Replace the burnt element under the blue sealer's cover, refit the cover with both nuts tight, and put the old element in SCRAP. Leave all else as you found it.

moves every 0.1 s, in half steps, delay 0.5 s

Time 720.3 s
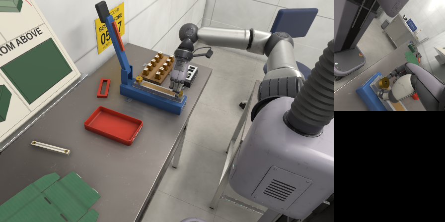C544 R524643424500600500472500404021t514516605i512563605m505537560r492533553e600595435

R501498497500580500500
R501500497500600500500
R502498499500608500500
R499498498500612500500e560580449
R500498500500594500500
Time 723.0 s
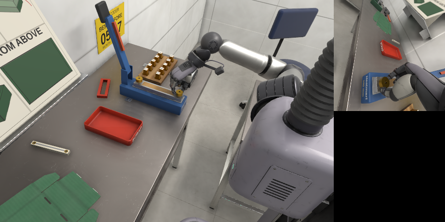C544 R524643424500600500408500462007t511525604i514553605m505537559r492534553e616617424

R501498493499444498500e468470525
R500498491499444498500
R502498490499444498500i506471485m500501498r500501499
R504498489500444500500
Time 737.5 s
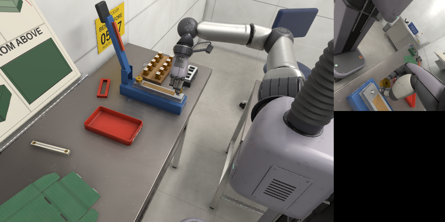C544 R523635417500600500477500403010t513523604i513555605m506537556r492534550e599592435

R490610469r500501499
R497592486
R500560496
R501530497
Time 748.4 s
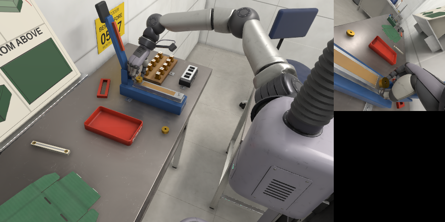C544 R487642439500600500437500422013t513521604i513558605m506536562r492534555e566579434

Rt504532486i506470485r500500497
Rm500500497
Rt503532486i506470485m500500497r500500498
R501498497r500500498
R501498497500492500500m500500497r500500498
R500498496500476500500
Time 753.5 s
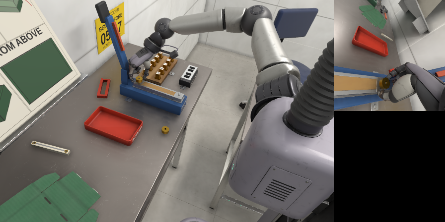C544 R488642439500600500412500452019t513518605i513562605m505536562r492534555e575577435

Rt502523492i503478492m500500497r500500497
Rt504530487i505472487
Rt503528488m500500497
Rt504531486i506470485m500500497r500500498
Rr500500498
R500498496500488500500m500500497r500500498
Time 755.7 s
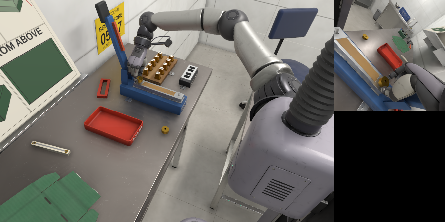C544 R487643439500600500465500406007t510526603i513554605m505537553r492536547e559581433

hold
Rt509526489i505474488
R500498496502500508500t504513496i502488496
R495498494505502520500t499500500i500501500
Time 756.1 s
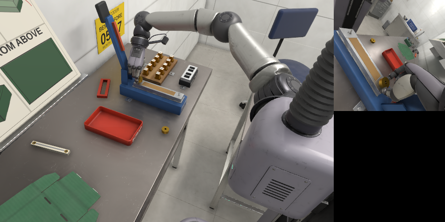C544 R487643438500600500480500402006t507526603i513553605m505537553r492536547e553582431

R487500482508504530500t499499500i500502500
R479500466509506536500t499498499i500503500
R482500449507504528500t500497499i500505500
R491498440504502518500t503492500i500507500m500499503r500499503
R509496446t505491501m500499506r500499504e538500510
R530498461t507492502i500504501m500499506r500499504
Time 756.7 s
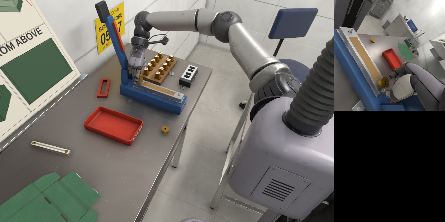C544 R486643438495600501480500402008t508524604i513554605m505537553r492536547e557582432

R540498487t508495502m500500505r500499505
R544498512t509497501m500500504r500499504
R535500536t510496501r500499504
R518502551t508493501r500500502
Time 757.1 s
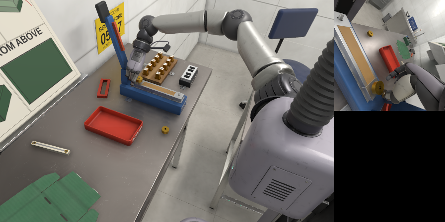C544 R483643431481598505478500403017t507519603i513560605m505537555r492535548e563580434

R492502548t503492501
R470500535t499493501
R459498507500500500500t496500500
R461498484t495503500
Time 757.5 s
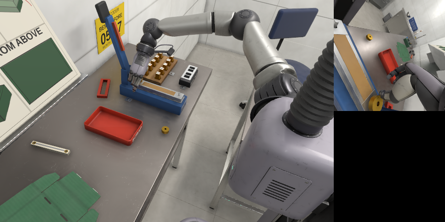C544 R487642428480598505478500402018t511519604i513562606m505536561r492534553e568581435

R474498464t494505499
R487498451t496507499
R509496449t498509499
R531496458t502510499
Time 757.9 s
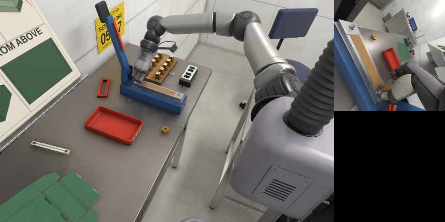C544 R488643436480598505478500403024t518512605i513562606m505536562r492534555e567582435

R545498483t505509499
R546498511t506506500
R533500535t505502500
R514500547t504498501
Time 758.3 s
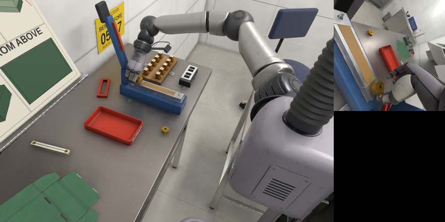C544 R483643433480598505478500403027t510509605i513562606m505536562r492534555e563581434

R491500545t502495501
R470500535t499491502
R457500512t495489502
R454498487t491489501
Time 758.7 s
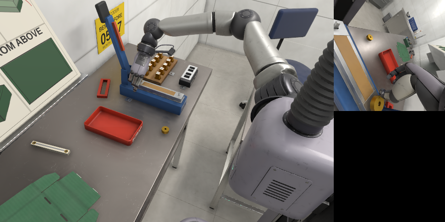C544 R488642429479598505478500403015t511522603i513562606m505536562r492534555e569581435

R462498463t489494500
R479498448t489501499
R506496448t493506499
R531496458t497509500
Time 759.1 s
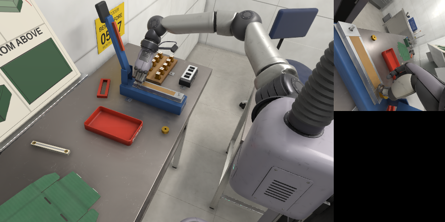C544 R489642435480598504477500403013t521524603i513562606m505536562r492534555e568581435

R543496483t502509500
R545498509t506508501
R534500533t509504501
R518500547t510499501
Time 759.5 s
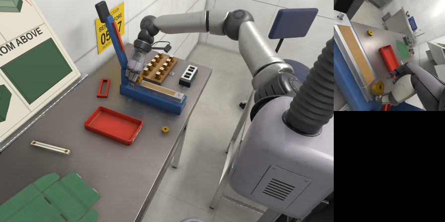C544 R483643432480598505477500403029t508507604i513562606m505536562r492534555e563580434

R494502547t509493502
R472504538t507485503
R460504518t502478504
R456506497t496472505
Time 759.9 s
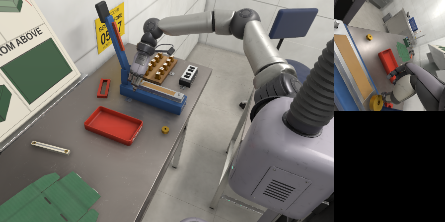C544 R488642429479598505478500402014t505522603i513562606m505536562r492534555e569580435

R464508477t492468505
R476510465t488466505
R499510467t486465503
R526510476t485469500
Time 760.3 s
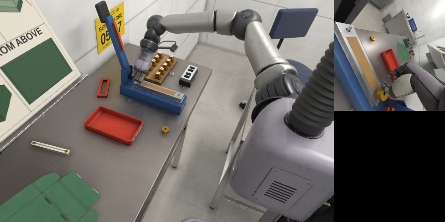C544 R489641434480598504478500402001t520536600i513562606m505536562r492534555e567581435

R541508498t488476498
R544506521t493481497
R534502541t501482498
R522502554t507481499
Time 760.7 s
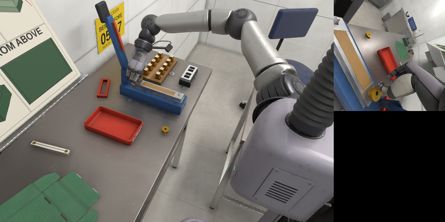C544 R483641430480598505477500403016t520521604i513562606m505536562r492534555e564579434

R500502555t511477501
R482504549t513471501
R471504532t514464502
R470506508t515461501
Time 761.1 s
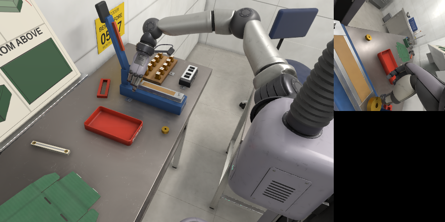C544 R487642428480598505478500402022t501514604i513562606m505536562r492534555e568579435

R482508477t518475499e486504498
R487496451t503508501
R506494448t497519502
R528496462t495520501
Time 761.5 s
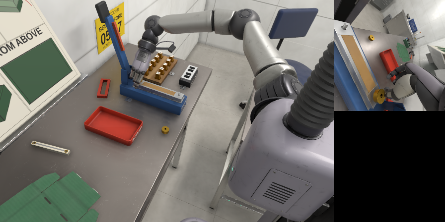C544 R486641433479598504479500402009t504527602i513562606m505536562r492534555e565580434

R542496486t498526501
R548496508t504529500
R534492528500512500500t510532499
R509488545500526500500t513534498
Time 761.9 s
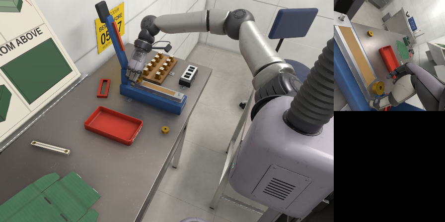C544 R484642433480598504478500403041t519496603i513562606m505536562r492534555e563580434

R492490542500530500500t510532496
R485494529
R489496514
Rt497508498
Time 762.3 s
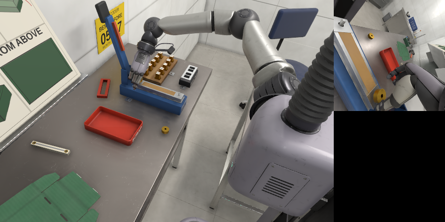C544 R488643432479598505478500403039t503498603i513562606m505536562r492534555e569580435

Rt494504499
Rt493501500
Rt491499500
R486500494500494500500t491498500
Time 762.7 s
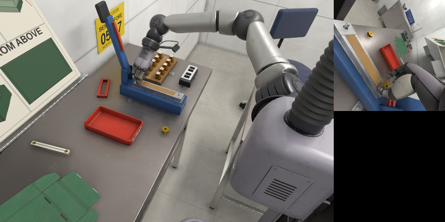C544 R489642438481598507466500406011t519525603i513562606m505536562r492534555e570581435

R475506485500488500500t491498500
R468506476500480500500t492498500
R466506463500476500500t494499500
R476502451500480500500
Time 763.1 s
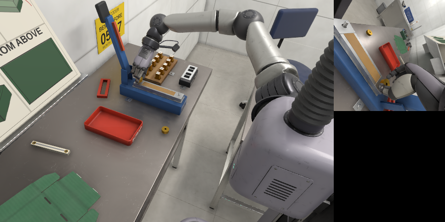C544 R489641438481598507464500407011t519526603i513562606m505536562r492534555e570581435

R490500447t501501500
R513498454t503499500
R532498465t505498501
R541498489t505497501
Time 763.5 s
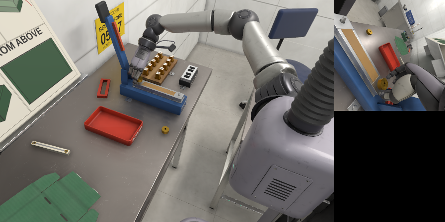C544 R485642436480598506472500404018t507518604i513562606m505536562r492534555e565581434

R542498513t505497501
R530500534500500500500t506496501
R517500548t506493501
R492502548t503491501
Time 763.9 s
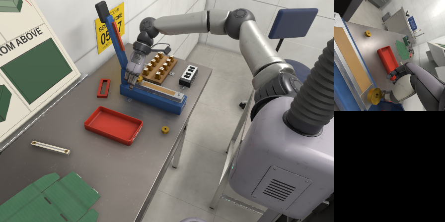C544 R485642429480598505477500403018t508519604i513562606m505536562r492534555e565580434

R469500537t499489501
R457498512t496491500
R455498486t494494500
R469498464t495499500
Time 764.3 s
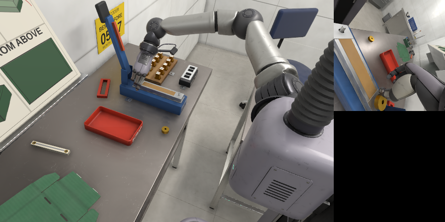C544 R490642431480598505477500403014t516523604i513562606m505536562r492534555e570580435

R486496449t496503500
R509496451t498505500
R530496461t501509500
R543498483t505511500
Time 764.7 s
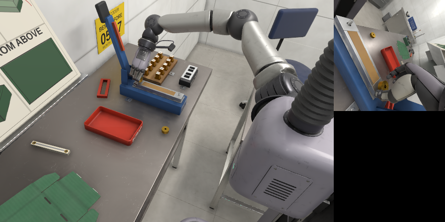C544 R485643436480598505477500403028t515509605i513562606m505536562r492534555e564580434

R547498510t508509500
R535502534t509504500
R517502549t509499500
R494504547t507494501
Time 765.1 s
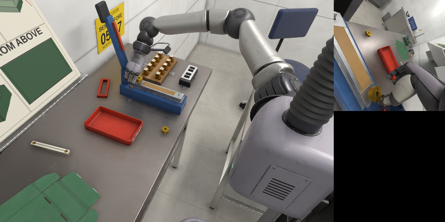C544 R483642430480598505477500403029t506508604i513562606m505536562r492534555e563579434

R472502538t503489502
R458502514t498488502
R456500488t493488502
R465500466t492493501e480504496
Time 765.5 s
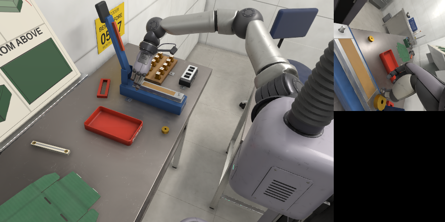C544 R489642430479598505478500403011t512525603i513562606m505536562r492534555e569579435

R482498449t490500500e497498499
R504498449t490508500e520498504
R528496457t494514500
R542496482t501517500
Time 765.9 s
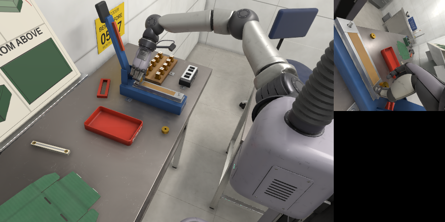C544 R486642436480598505477500403026t522511604i513562606m505536562r492534555e564580434

R546498508500500500500t507514500
R535500534t510508500
R519502548t510502501
R494502547t509495502
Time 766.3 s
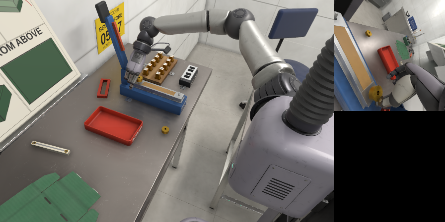C544 R483642430480598505477500403033t505504604i513562606m505536562r492534555e564580434

R473504540t506489503
R460504518t501482504
R456506497t495477504
R464508477t489473505
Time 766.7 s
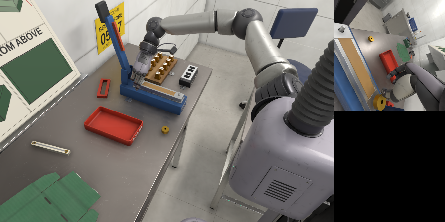C544 R489641430479598505478500402009t509527602i513562606m505536562r492534555e569580435

R474510466t485470504
R499510467t482469503
R524510477t482472501
R539506499t486478499
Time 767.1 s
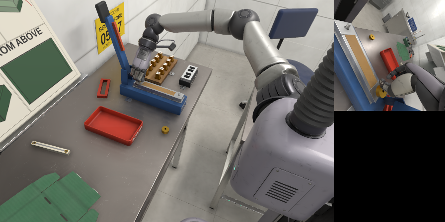C544 R487641434480598504478500403003t527534600i513562606m505536562r492534555e566580434

R544504521t491482498
R534502541t499484498
R520500555t504482499
R497502557t506477500
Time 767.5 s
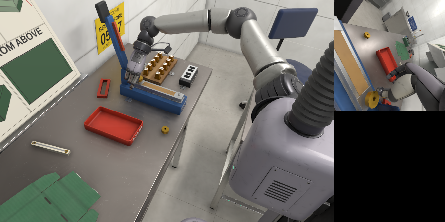C544 R484641428480598505477500403020t515516605i513562606m505536562r492534555e564579434

R474506551t505472501
R462508532t504465502
R461510510t501459502
R473512491t498457501
